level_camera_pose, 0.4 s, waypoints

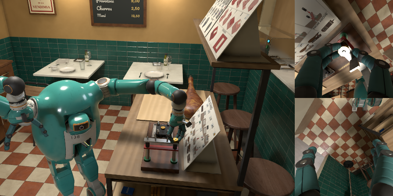R -484 573 816, 0 100 0, 73 0 69, 126, tips 0 -75 146, 12 74 147, -12 74 147. L 155 705 1025, 0 100 0, -77 0 -64, 27, tips 0 28 143, 12 -14 146, -12 -17 147. Base. Camera 1767, 1 42 91, 100 -1 0
R379643454500600500573500569126t500500500i500500500m500500500 L539676506500600500423500436027t500500500i500500500m500500500 B500500500

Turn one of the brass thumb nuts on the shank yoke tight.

R379643454500600499573500569126 L539676506500600500452500412018t500493500i500502499m500501499
